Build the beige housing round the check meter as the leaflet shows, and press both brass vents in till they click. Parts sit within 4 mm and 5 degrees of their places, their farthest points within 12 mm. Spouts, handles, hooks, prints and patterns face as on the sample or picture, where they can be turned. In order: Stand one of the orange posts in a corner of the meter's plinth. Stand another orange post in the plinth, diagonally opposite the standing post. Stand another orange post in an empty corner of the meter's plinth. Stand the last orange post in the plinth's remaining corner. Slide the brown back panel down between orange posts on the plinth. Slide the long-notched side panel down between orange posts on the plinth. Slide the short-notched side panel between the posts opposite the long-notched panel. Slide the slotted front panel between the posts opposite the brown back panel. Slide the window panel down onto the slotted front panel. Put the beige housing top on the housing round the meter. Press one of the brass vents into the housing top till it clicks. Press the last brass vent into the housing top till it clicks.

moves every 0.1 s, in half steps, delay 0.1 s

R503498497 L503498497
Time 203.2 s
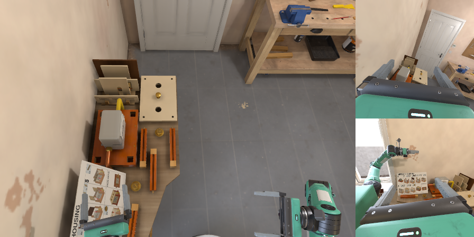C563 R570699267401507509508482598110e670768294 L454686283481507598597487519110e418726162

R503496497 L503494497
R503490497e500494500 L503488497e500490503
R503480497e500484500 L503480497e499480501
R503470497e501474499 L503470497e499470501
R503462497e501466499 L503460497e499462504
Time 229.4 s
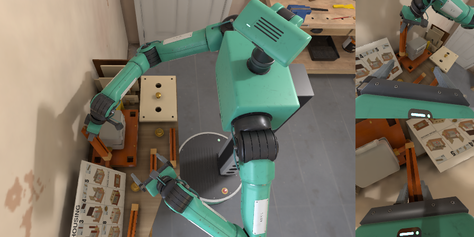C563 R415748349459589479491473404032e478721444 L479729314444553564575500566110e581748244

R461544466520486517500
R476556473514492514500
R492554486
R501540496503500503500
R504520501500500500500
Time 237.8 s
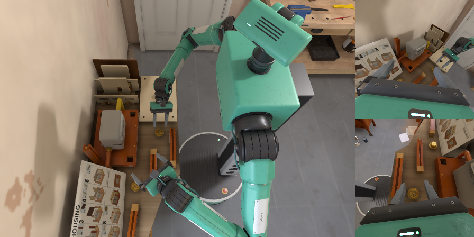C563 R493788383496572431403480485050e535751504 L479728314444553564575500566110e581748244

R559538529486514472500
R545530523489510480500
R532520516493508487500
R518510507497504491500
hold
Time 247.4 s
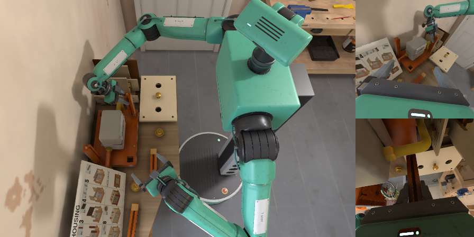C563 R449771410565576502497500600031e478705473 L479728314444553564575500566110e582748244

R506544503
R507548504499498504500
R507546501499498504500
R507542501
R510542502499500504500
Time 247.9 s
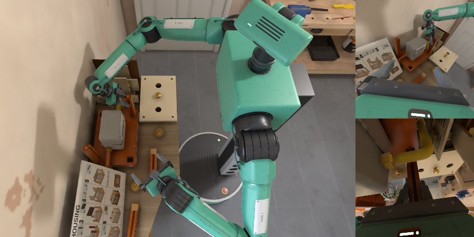C563 R450777410564577502496500600032e478708472 L480728314444553564575500566110e581747244

R510532502
R508520503
R507512501
R507506501499500501500
R507500501499500501519
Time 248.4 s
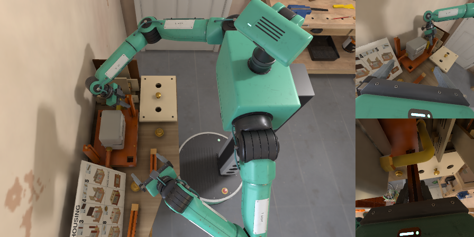C563 R449778410563577502496501600032e478708472 L479729314444553564575500566110e581748244

hold
hold
hold
hold
hold
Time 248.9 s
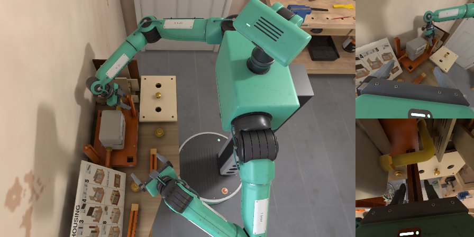C563 R450779410563577501496501600051e479708473 L479728314444553564575500566110e582747244

hold
R494478503 L503516500497504500460
R487456501 L506538497494510497460
R479434501501500499500 L506560494493516496460
R479424504500500497500e485452490 L507574493490520496470
R483418508496500501500e489438508 L509592492490526496500
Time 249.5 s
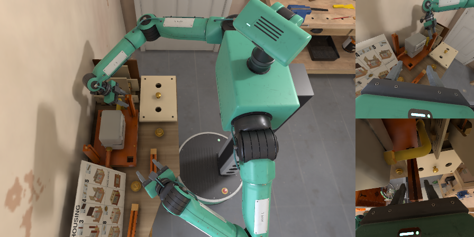C563 R447771411563577502497501600051e478705473 L479736313449556565579501561059e584747244

R496428518490498507490e500450531 L511602489490530496500
R519450531483496514500e523468572 L511606489490530496500
R539472543474494520500 L510604490492532497500
R546484547471492522500 L510606490493532496500
R536486543470492524500 L509604489494532497500e477514511
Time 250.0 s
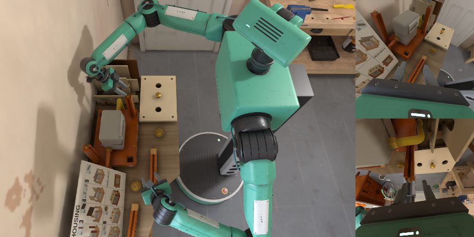C563 R449756416556582494493512599041e481693487 L481762310469563572592502538048e585747244

R524486536471490522500 L510604487497532497500e473520515
R514486528471486522500 L509598489499530499500e469520517
R505486526473484521500 L509588489499528499500e467518515
R501484524473484521500 L507572490499522499500
R500482523474484522500 L506552494500516500500
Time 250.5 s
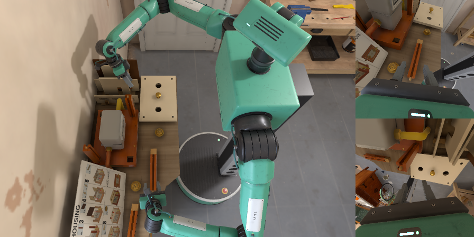C563 R454752425540589477478534591041e494693507 L483789307492564576599500511048e579751247

R500482523474486525500 L504534496500510500500
R500482523474486525500 L504516499500506500500
R498482524476484524500
R497480523477484525500
R497482523479484527500
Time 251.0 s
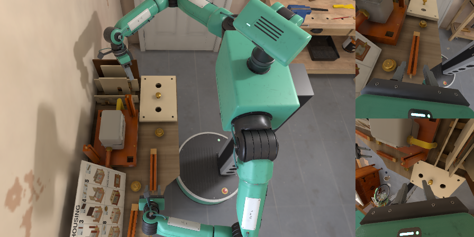C563 R453747431524588460456547577041e506693518 L483797306499564577600500502048e576753249

R500482523477484528500
R500480523477484528500
R500482523480486528500
R498480524481486530500
R500480523481486530500
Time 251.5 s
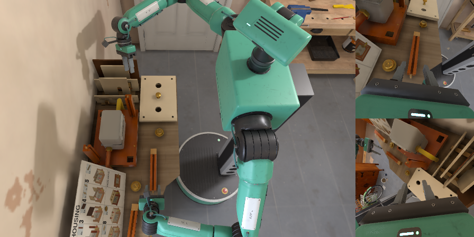C563 R452743437509583445434546560041e518694527 L483797306499564577600500502048e576753249

R498480521480486531500
R498480521481488532500
R500478523483488531500
R500478523484488532500
R498478524484488532500
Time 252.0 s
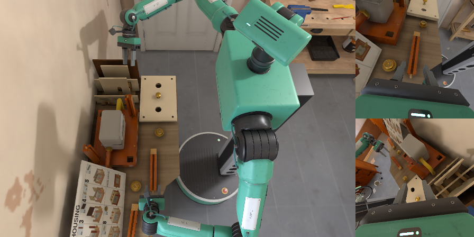C563 R451738443494573432416533544041e531694534 L483797306499564577600500502048e576753249

R500480523484488532500
R500478523485490534500
R500478523487492532500
R501480521488492531500
R501484516490494524500
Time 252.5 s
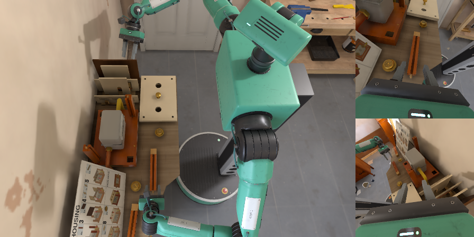C563 R450732449481560422406511532041e542692538 L483797306499564577600500502048e576753249

R501490510494496517500
hold
hold
hold
hold
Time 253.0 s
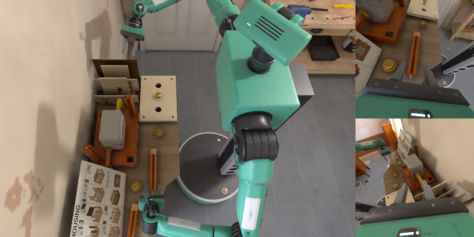C563 R450730451476553419404500529041e546692539 L483797306499564577600500502048e576753249

hold
R504498496 L503500497
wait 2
R503498500
hold
L501500501
L500512514
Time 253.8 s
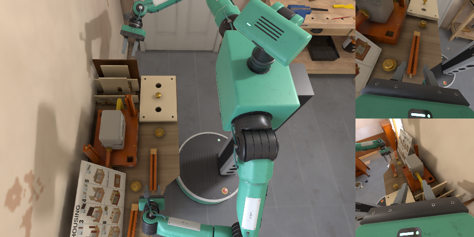C563 R450730451476553419404500529041e546692539 L483797306499564577600500502048e576753249

L500528528
L500544542
L500550545
L500548540
L501542527
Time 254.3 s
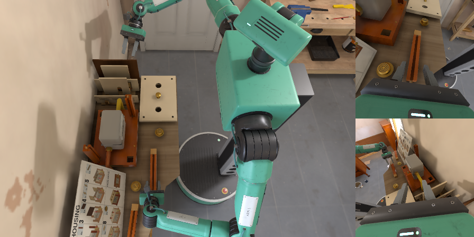C563 R450730451476553419404500529041e546692539 L483806314499564577600500502048e574758254

L501538516e494520525
L501532510
L501516504
hold
L501500499
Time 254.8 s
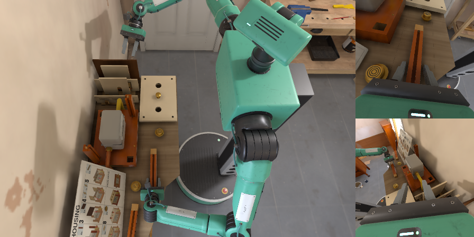C563 R450730451476553419404500529041e546692539 L482815318499564577600500502048e573762259

L501500499500500500460
L501498499500500500460
L503498500500500500460
L503498500500500500490
L503498500500500500490
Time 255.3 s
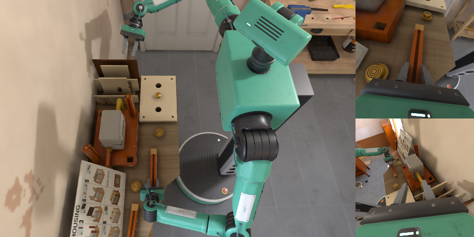C563 R450730451476553419404500529041e546692539 L482815318499564577600500502031e573762259

L501498499500500500490
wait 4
L501478499
L500454500
L499436507494500500500
L494428517486500500500
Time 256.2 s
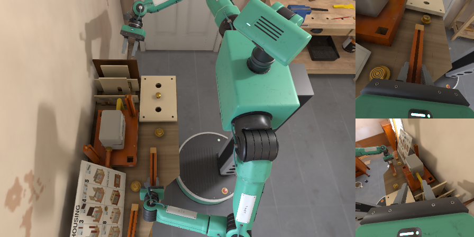C563 R450730451476553419404500529041e546692539 L482809318499565576600499502031e573761258

L490426530476502498500e463486485
L485428537467502498500e443492494
L484428544463502497500e426494502
L484430544463502497500e415496510
L484430541465504495500e405496520
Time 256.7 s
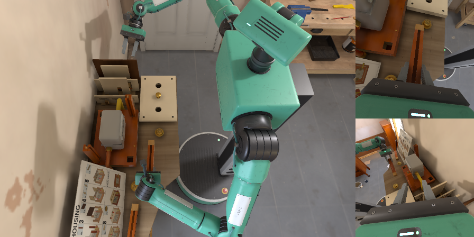C563 R450730451476553419404500529041e546692539 L479791327501583555600498501031e563757254

L483432537465504495500e398496530
L480434534463502497500e391486531
L478438532465502498500e382466523
L474444528463504497500e377446517
L473450524463504497500e377436520
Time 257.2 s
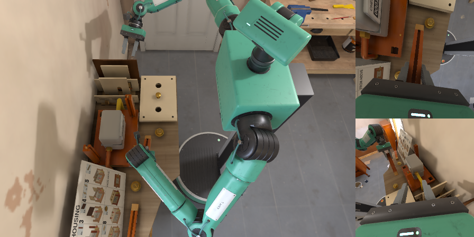C563 R450730451476553419404500529041e546692539 L473774337504597523600495500031e535753260

L470454518463502497500e384430524
L469458517465502495500e391424531
L465462512465502495500e398420536
L462466509463504497500e406418541
L462468507463504497500e412408541
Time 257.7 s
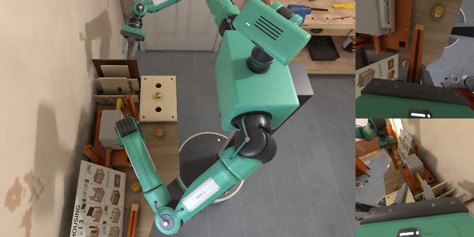C563 R450730451476553419404500529041e546691539 L464764341508599489600492500031e506734268

L462468507465502495500e415390542
L460470505463502497500e422384549
L460472502465502498500e433390557
L469490502472502497500e451418556
L479510501482502498500e470450544
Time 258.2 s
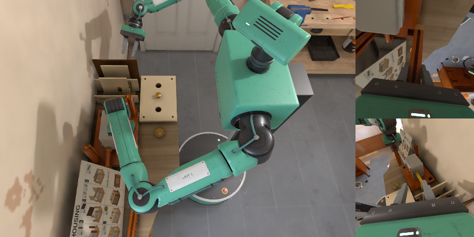C563 R450730451476553419404500529041e546691539 L453757343511589456599488501031e484707280

L490524498490502498500e483470528
L497526497e490478515
L503516497e496488507
L504504499
hold
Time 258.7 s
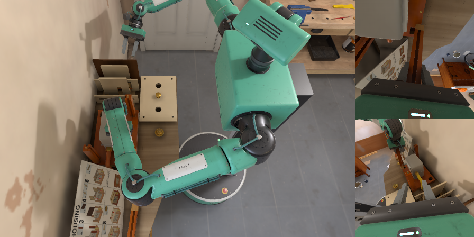C563 R450730451476553419404500529041e546691539 L451762343512586450599487501031e480698286

hold
L493508490497500500500e496488507
L485518479496500499500e491474511
L482520476494500497500e491474514
L485516479496500499500e493478513
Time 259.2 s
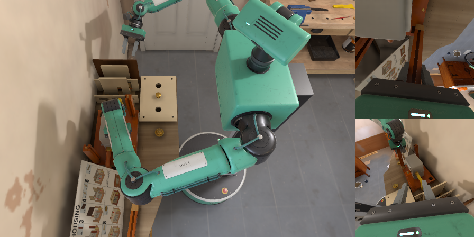C563 R450730451476553419404500529041e546691539 L449765341513585448599486501031e479695287

L490514484497500500500e494482511
L496512490e494484511
L499508493497500503500e494486514
L500504497494500506500e494486517
L506504503493500507500e493482521
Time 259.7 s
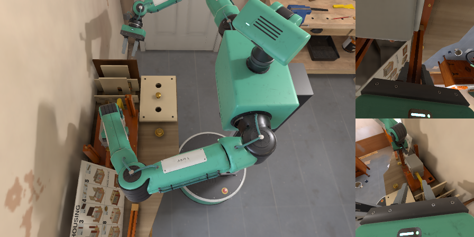C563 R450730451476553419404500529041e546691539 L446769338512583446599487502031e478690290

L508502506491500508500e493486524
L511502509491500508500e493486527
L511504509493500510500e493486527
L513508510491500511500
L515514510491500511500
